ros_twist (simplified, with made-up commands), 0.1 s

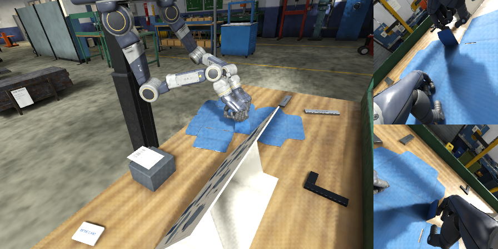R 518 -120 62, -10 1 -99, 98 -15 -10, 13, tips 17 25 106, 18 63 105, 6 43 74, -10 40 66, -22 39 60. L 516 71 -1, 1 -1 -100, -82 58 -1, 17, tips 17 -24 107, 17 -69 108, 6 -44 74, -10 -40 66, -21 -39 60. Base. Camera 639 -868 521, -37 77 -53, 92 38 -8

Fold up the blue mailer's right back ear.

right_twist: {linear: {x: 0.000, y: 0.078, z: -0.046}, angular: {x: 0.04, y: -0.06, z: 1.24}}
right_gripper: {position: 0.014}
right_thumb: {thumb_x: 0.000, thumb_y: 0.000, thumb_z: 0.000}
right_index: {index_x: -0.010, index_y: 0.017, index_z: 0.003}
right_middle: {middle_x: 0.000, middle_y: 0.000, middle_z: 0.000}
right_ring: {ring_x: 0.000, ring_y: 0.000, ring_z: 0.000}
right_little: {little_x: 0.000, little_y: 0.000, little_z: 0.000}
left_twist: {linear: {x: 0.000, y: 0.000, z: 0.000}, angular: {x: 0.00, y: 0.00, z: 0.00}}
left_gripper: {position: 0.020}
left_thumb: {thumb_x: 0.000, thumb_y: 0.000, thumb_z: 0.000}
left_index: {index_x: 0.000, index_y: -0.002, index_z: -0.010}
left_middle: {middle_x: 0.000, middle_y: 0.000, middle_z: 0.000}
left_ring: {ring_x: 0.000, ring_y: 0.000, ring_z: 0.000}
left_little: {little_x: 0.000, little_y: 0.000, little_z: 0.000}
cmd_vel: {linear: {x: 0.000, y: 0.000}, angular: {z: 0.00}}
